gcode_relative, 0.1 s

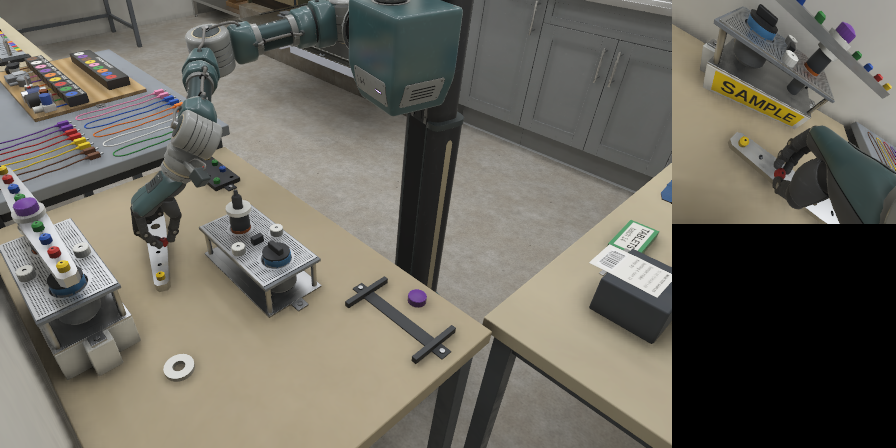R 622 107 852, -2 -1 -100, 100 -7 -2, 8, tips 14 35 124, 23 57 125, 6 58 125, -10 43 56, -22 42 51. Base. Camera 666 937 1458, -36 -71 -60, -89 46 -1

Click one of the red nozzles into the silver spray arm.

G91 G1 X4.7 Y7.9 Z-4.3 A-0.2 B0.0 C0.3 S0.6
